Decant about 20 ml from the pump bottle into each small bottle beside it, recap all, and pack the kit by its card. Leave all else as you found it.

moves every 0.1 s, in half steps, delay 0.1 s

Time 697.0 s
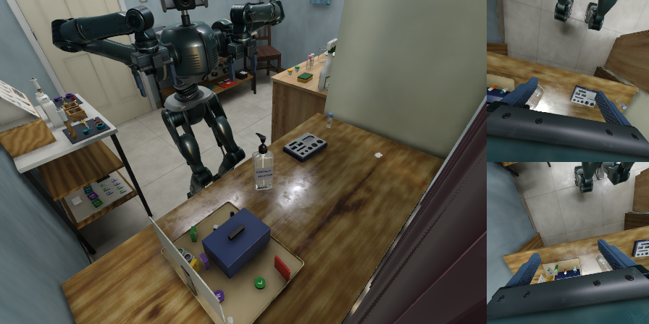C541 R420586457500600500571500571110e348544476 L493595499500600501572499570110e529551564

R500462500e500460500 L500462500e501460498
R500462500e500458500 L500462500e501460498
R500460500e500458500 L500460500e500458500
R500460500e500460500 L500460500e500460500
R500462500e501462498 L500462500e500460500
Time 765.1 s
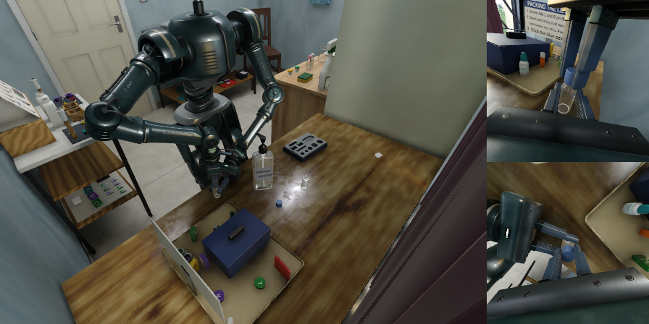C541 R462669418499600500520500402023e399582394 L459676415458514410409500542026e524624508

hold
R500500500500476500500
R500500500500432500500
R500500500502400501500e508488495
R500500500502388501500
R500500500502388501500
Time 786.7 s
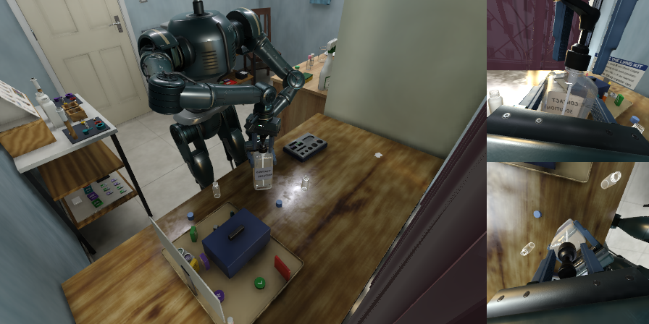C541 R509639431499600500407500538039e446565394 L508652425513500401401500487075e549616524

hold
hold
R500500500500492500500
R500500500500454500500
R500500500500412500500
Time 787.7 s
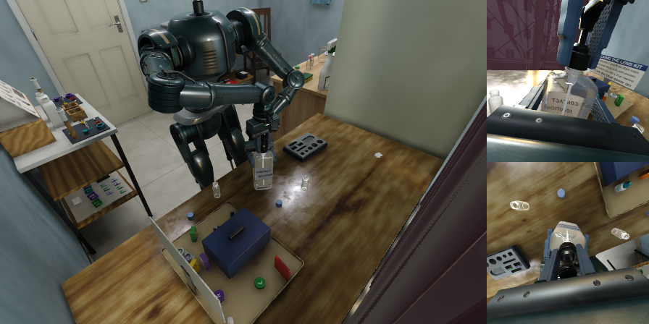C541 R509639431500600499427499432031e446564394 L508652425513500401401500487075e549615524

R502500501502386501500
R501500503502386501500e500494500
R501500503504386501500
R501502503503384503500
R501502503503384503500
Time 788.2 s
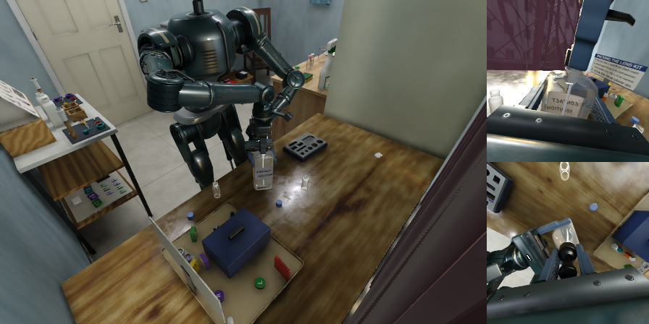C541 R509638430501600499521499402031e446564394 L509652425513500401401499487075e549615524

R501502503501384503500
R499502502501384503500
R499502502501384503500e504492501
R499502502501384503500
R501502503500384504500
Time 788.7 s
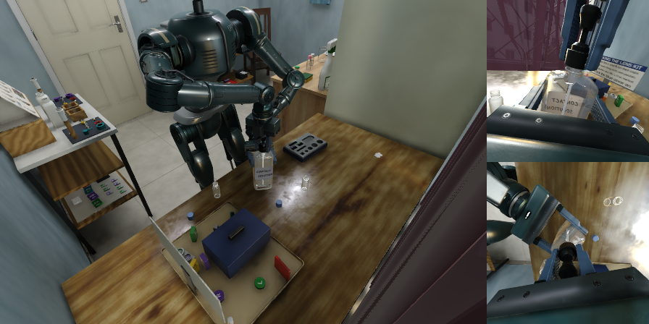C541 R509638430502600500595499469031e445563394 L508652425513499401401500487075e549615524

R499502502500386504500
R499502504501384503500
R497502503501384503500
R499502504499384502500
R499500502499384504500
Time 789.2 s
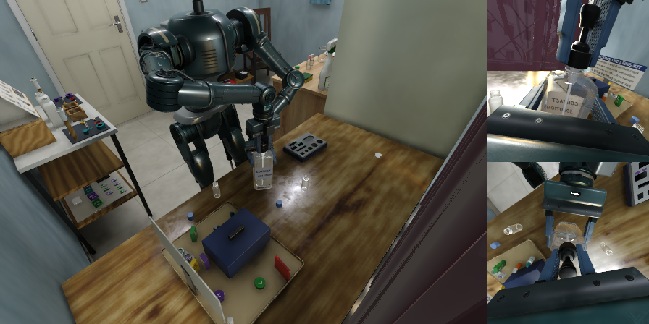C541 R509638431501600501576499565031e446563394 L508652425513499401401500487075e549615524

R499500502499384504500e506492502
R497500501499386502500
R499500502501386503500
R499500502501394503500
R500494500502430501500
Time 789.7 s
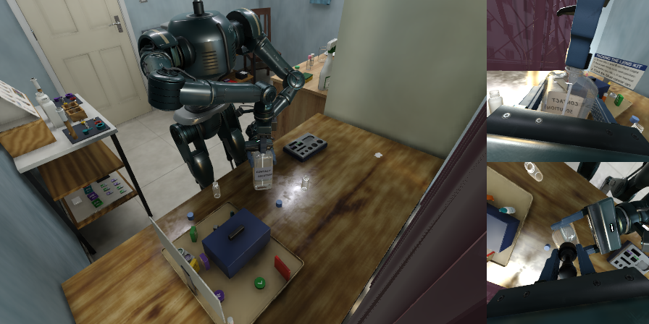C541 R509638431499600500485500599031e447563394 L508652425512500401401501488075e549616524

R500486500
R498488499500496500500
R500494500
hold
hold
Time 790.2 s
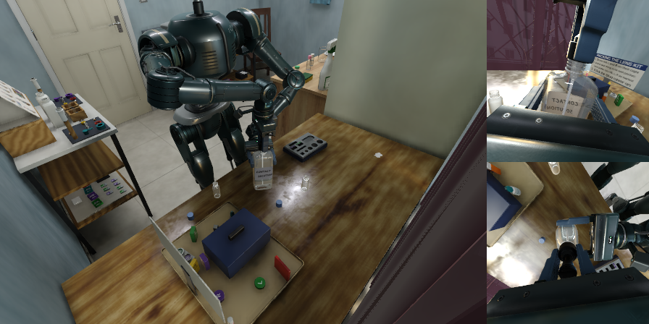C541 R509636431499600500473500596031e446562394 L508652425512500401401500488075e549616524

R500470500
R500440500e493462502
R500416500
R500408500
R502404501
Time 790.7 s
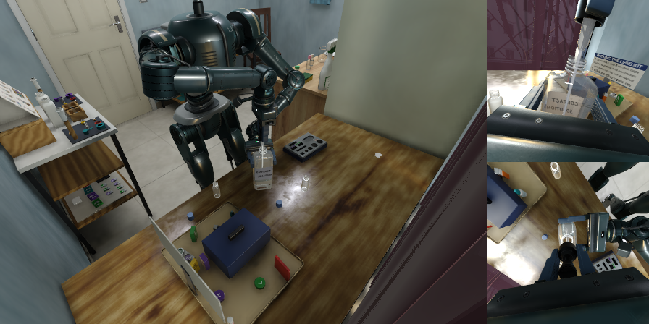C541 R509620431500600500472500596031e444554395 L508652425513500401401500487075e549616524

R502404501
R501404498
R501404498
R499404497e489452511
R490410494 L500496500
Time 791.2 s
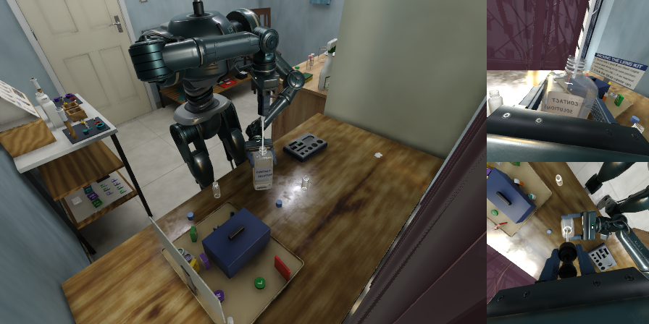C541 R508593431500600500472500596031e442543397 L508652425513500401401500487075e549616524

R463440479 L496478499
R437472463 L490460494499500497500
R421494455502500501500 L483464489500502483500
R419500454 L478482490499504468500
R428502460 L475500488500506460500
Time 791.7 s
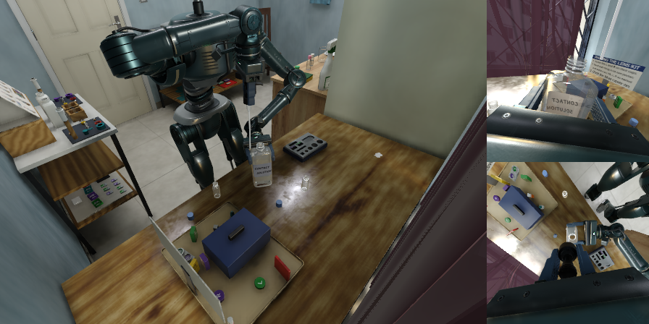C541 R491587421500600500472500596031e424543394 L505647423511498401402516489075e550614522

R441500469e437528491 L470506484501506458500
R465500480e466524493 L468510483501506458500
Re489514496 L468512483501506458500
L468514483501506458500
L468512483500506460500
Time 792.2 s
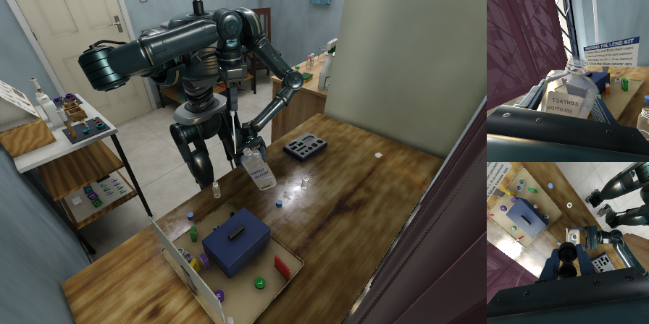C541 R485587417499600500472500596031e416547392 L497649419505497400413549494075e545613514

L467512485500506460500e481494467
L467512485501506458500
L468512483502506456500
L468512483501506458500
L468514483501506458500
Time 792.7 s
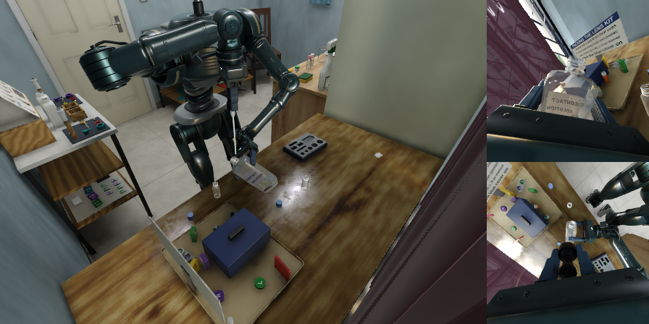C541 R485587417499600500472500596031e416547392 L489653415498496400437578498075e540612507

L467514485501506458500e475504482
L467514485501504458500e476512491
L469516486501504458500e475512493
L473518487501506458500e478514496
L476522489502506460500e479514498
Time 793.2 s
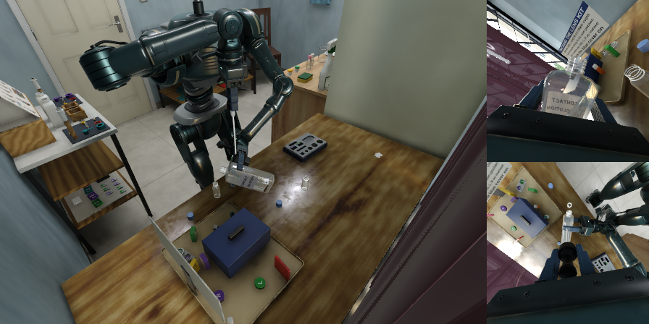C541 R485587417499600500472500596031e416547392 L480657411492499400471596501075e533614504

L482536491502504473500e472532511
L486548492501502487500e463536512
L493536497
hold
hold
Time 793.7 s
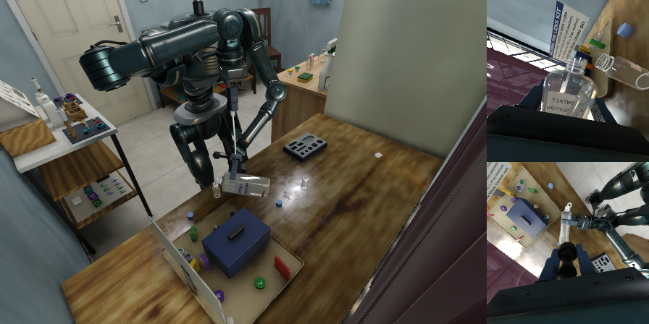C541 R485587417499600500472500596031e416547392 L477665409491500400482598502075e527620505

hold
hold
L500500500
hold
hold
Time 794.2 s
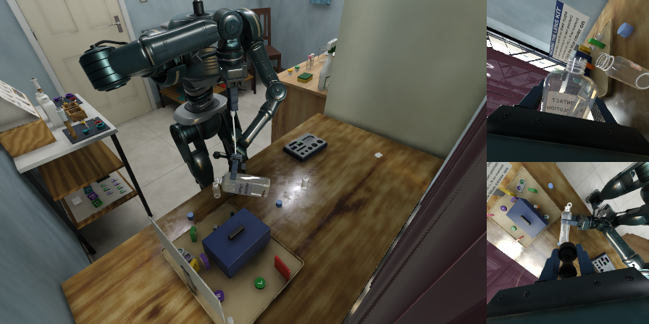C541 R485587417499600500472500596031e416547392 L477665409491500400482598502075e527620505

L499500504498500495500
L498500506497500490500
L498500506498500489500
L500498506498500489500
L500498506498500489500
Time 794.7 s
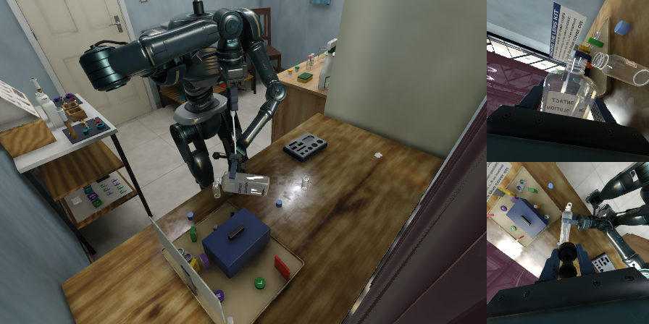C541 R485587417499600500472500596031e416547392 L477665410491500400489599501075e527620506

L500498506500500489500
L499500504499500491500
L500500500498500493500
L498498499498500493500
L500498500500500494500
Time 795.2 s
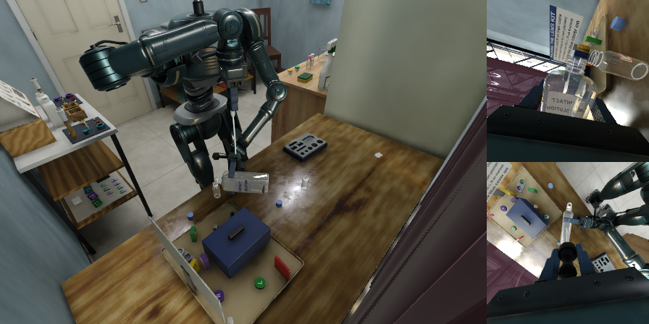C541 R485587417499600500472500596031e416547392 L477665411491499400497600500075e528620506

hold
hold
hold
hold
hold
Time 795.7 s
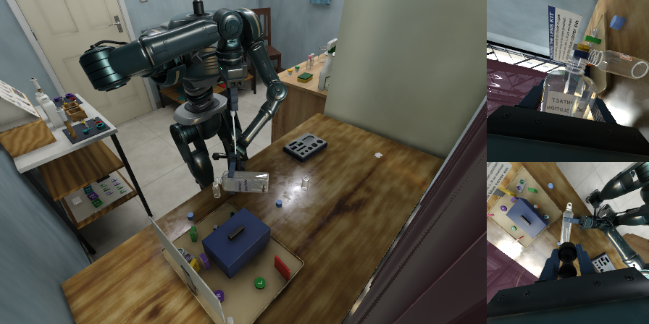C541 R485587417499600500472500596031e416547392 L477665411490500400498600500075e528620506

hold
hold
hold
L500496500500500496500
hold
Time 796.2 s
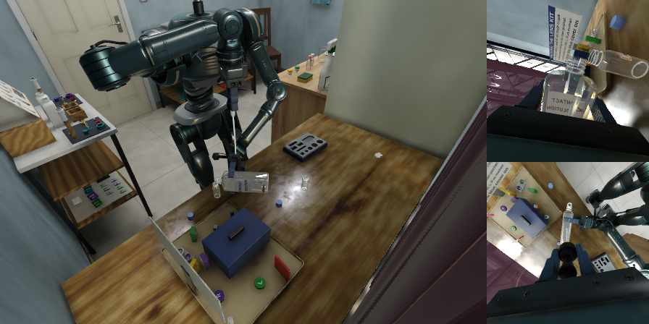C541 R485587417499600500472500596031e416547392 L477664411491500400499600500075e528620506

L498496499500500496500
hold
hold
hold
hold
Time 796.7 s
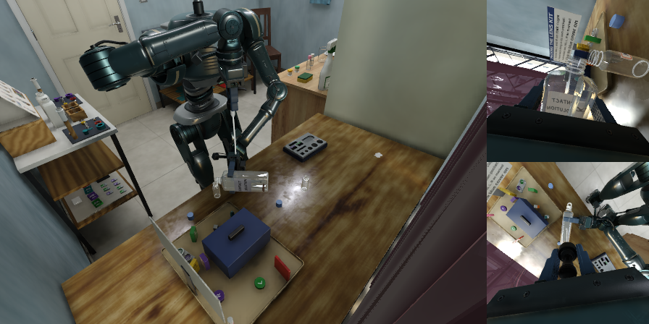C541 R485587417499600500472500596031e416547392 L477664411491500400500600500075e528619505

hold
L500496500498500495500
L499494502499500491500
hold
hold
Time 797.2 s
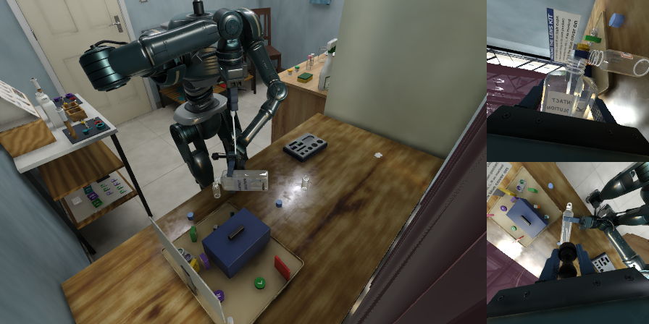C541 R485587417499600500472500596031e416547392 L477663411490500400504600500075e529619505

hold
hold
hold
L500498500499500497500
hold
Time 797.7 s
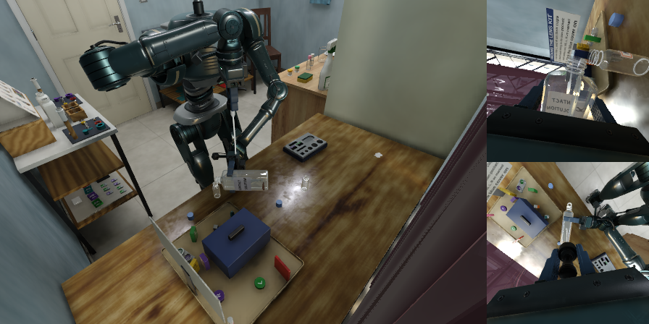C541 R485587417499600500472500596031e416547392 L477663411491500400504600499075e529619505

hold
hold
hold
hold
L500498500499500497500
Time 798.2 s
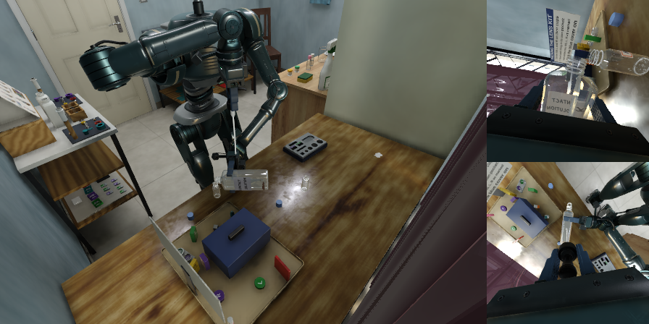C541 R485587417499600500472500596031e416547392 L477663411490500400505600499075e529619505

hold
hold
L500500500501500498500
hold
hold
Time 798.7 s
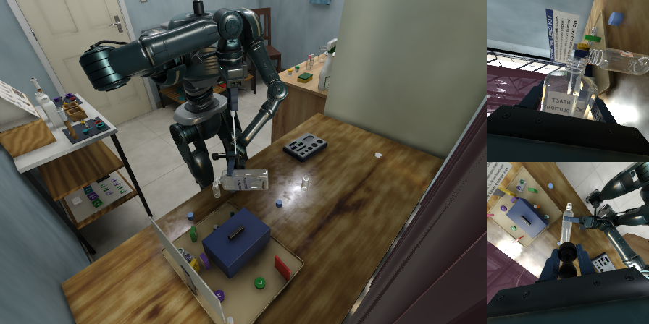C541 R485587417499600500472500596031e416547392 L477663411490500400506600499075e529619505

L500498500
hold
hold
hold
hold
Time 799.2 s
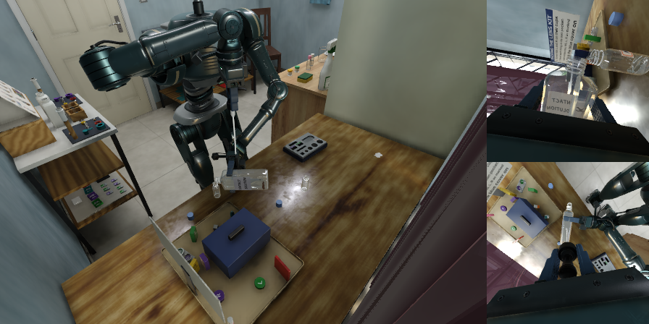C541 R485587417499600500472500596031e416547392 L477663411490500400506600499075e529619505

L500500500499500497500
hold
hold
hold
hold
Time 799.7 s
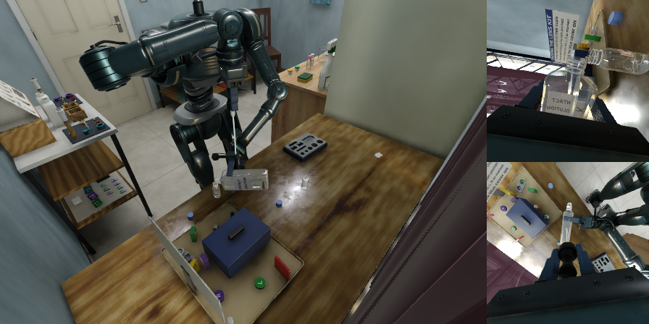C541 R485587417499600500472500596031e416547392 L477663411490499400507600499075e529619505

hold
L500498500
L500498500501500498500
hold
hold
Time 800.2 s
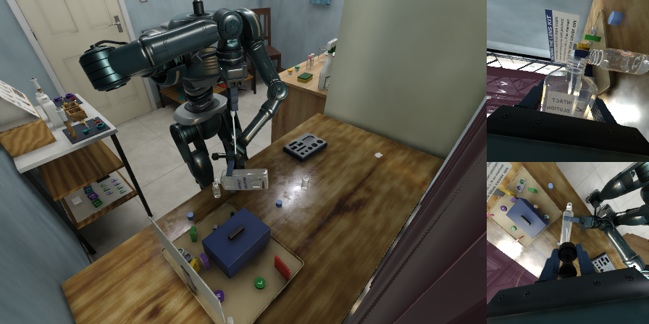C541 R485587417499600500472500596031e416547392 L477663411490500400508600499075e529619505

hold
hold
L500498500
L500498500499500497500
hold
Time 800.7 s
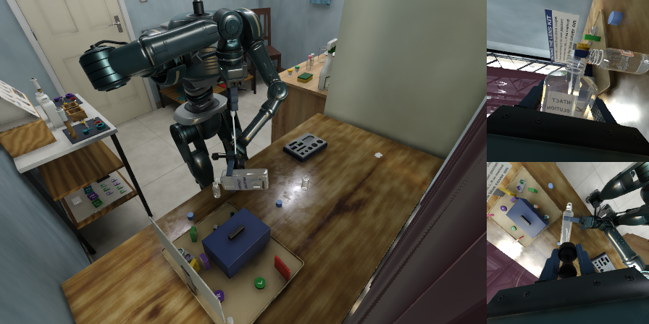C541 R485587417499600500472500596031e416547392 L477663411490500400508600499075e529619505

hold
hold
hold
L500500500499500502500
L500504500501500509500
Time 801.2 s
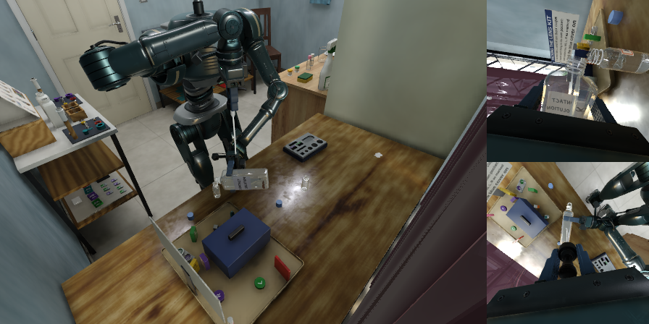C541 R485587417499600500472500596031e416547392 L477663411490499400507600499075e529619505

L500508500501498513500
L502506501502500511500
L500502500500500504500
hold
hold
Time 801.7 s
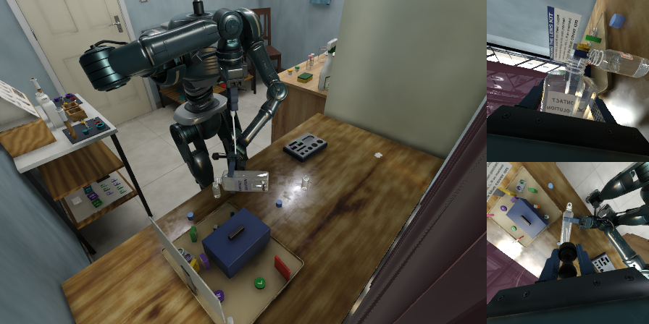C541 R485587417499600500472500596031e416547392 L477664411491500400501600500075e528620506

L500498500
hold
hold
hold
hold
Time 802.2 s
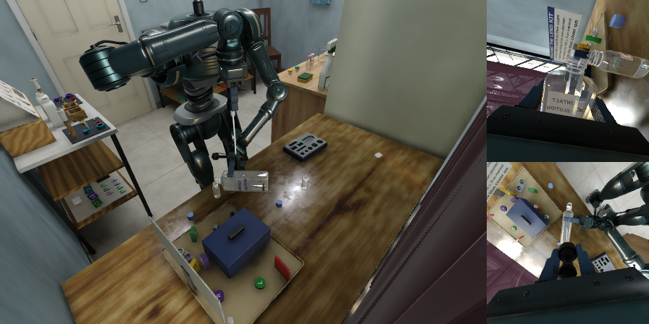C541 R485587417499600500472500596031e416547392 L477664411491500400501600500075e528620506

hold
hold
hold
hold
hold
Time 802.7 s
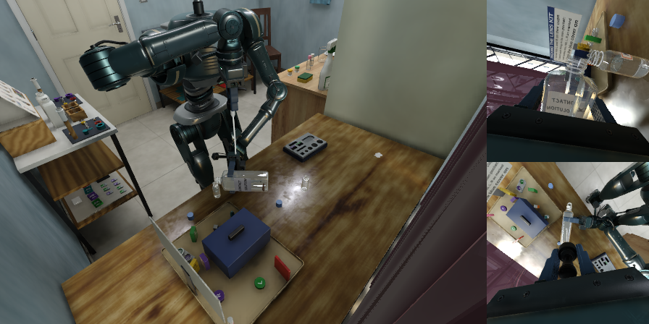C541 R485587417499600500472500596031e416547392 L477664411491500400501600500075e528620506

hold
hold
hold
hold
hold
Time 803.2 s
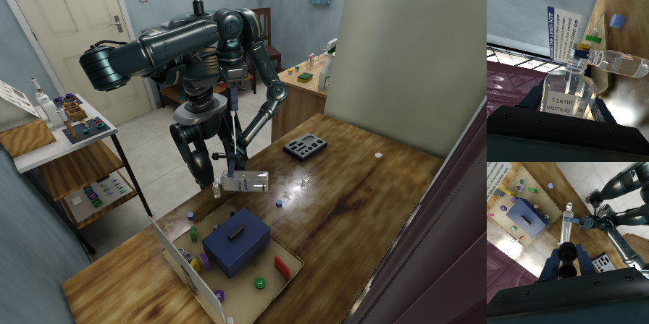C541 R485587417499600500472500596031e416547392 L477664411491500400501600500075e528620506

hold
L500500500500500500500
L500498500500500506500
L500496500500500511500
L502496501501500513500
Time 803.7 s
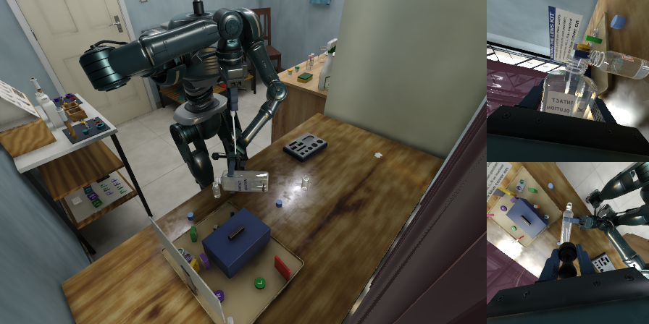C541 R485587417499600500472500596031e416547392 L477664411491499400496600500075e528620506

L506494502501498513500
L524484505501492509500
L546476509499482504500
L571478516497474501500
L586488520497468501500e525502524
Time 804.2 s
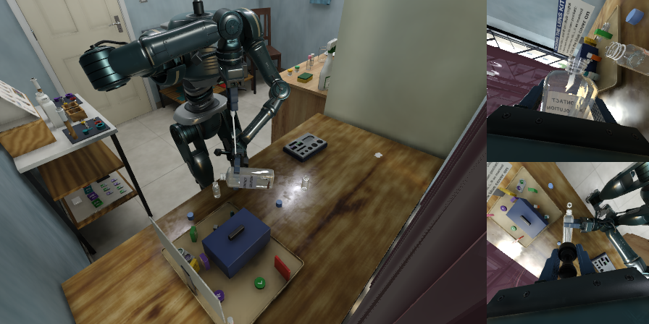C541 R485587417499600500472500596031e416547392 L486660413502499400489599499075e533620510

L594492523497464501500e522504526
L594492523497462501500e518506526
L594494523499462502500e516508525
L596494524499462502500e514506525
L595496526499464502500e513506522
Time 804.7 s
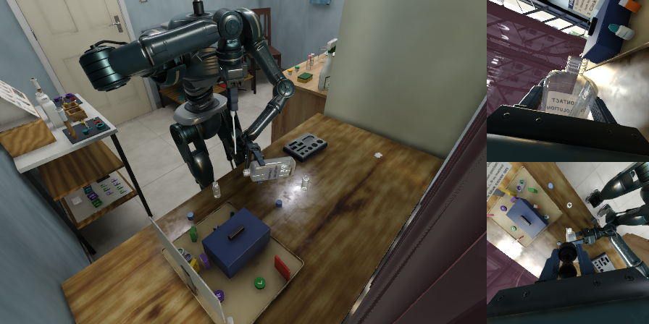C541 R485587417499600500472500596031e416547392 L510658419535499406488599494075e538621516

L594496527497464501500e511504521
L593494527497464501500
L593492527499462502500
L593494527499462502500
L593494527499462502500
